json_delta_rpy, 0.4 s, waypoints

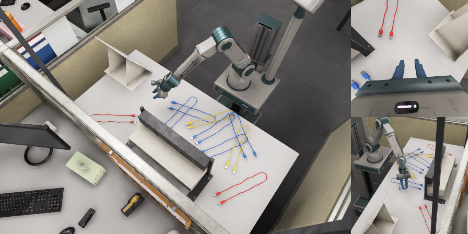R 526 -348 137, 27 -52 -81, -67 -71 23, 28. Base. Camera 1088 348 1431, -35 -33 -88, -63 77 -4

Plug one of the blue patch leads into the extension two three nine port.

{"arm": {"position": {"x": 50.8, "y": 86.5, "z": -20.0}, "rotation": {"roll": 6.6, "pitch": -5.1, "yaw": 23.6}}}
